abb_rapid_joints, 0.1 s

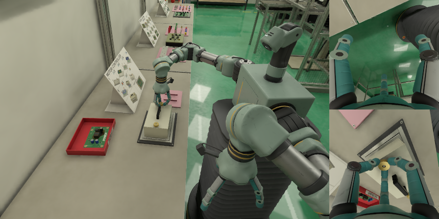R joints 87 57 -86 113 -128 112 94, 450 -291 106, 0 0 -100, -26 96 0, 21, tips 0 -19 146, 17 8 146, -15 10 146. L joints 148 77 -112 122 -119 146 -101, 299 396 311, 0 0 -100, 0 -100 0, 142, tips 0 82 147, 71 -41 147, -71 -41 147. Torso joints 361. Base. Camera 492 703 823, -5 -79 -61, -100 5 1
T_ROB_R: MoveAbsJ [86.7,56.7,-85.9,112.7,-127.7,111.8,94.2], vmax, fine, tool0;
T_ROB_R: g_MoveTo 21.3;
T_ROB_R: Set_thumb [0.0,-19.3,145.7];
T_ROB_R: Set_index [17.3,7.6,145.6];
T_ROB_R: Set_middle [-14.7,10.0,145.6];
T_ROB_L: MoveAbsJ [147.7,77.2,-112.3,122.0,-119.4,146.3,-100.6], vmax, fine, tool0;
T_ROB_L: g_MoveTo 142.1;
T_ROB_L: Set_thumb [0.0,82.0,146.6];
T_ROB_L: Set_index [71.1,-41.0,146.5];
T_ROB_L: Set_middle [-71.1,-41.1,146.5];
Set_torso [361.4];
Set_base [0.0,0.0,0.0];

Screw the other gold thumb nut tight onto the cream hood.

T_ROB_R: MoveAbsJ [86.7,56.8,-85.9,112.7,-127.7,111.9,94.4], vmax, fine, tool0;
T_ROB_R: g_MoveTo 24.4;
T_ROB_R: Set_thumb [0.0,-21.3,145.7];
T_ROB_R: Set_index [18.3,9.6,145.6];
T_ROB_R: Set_middle [-17.7,10.0,145.6];
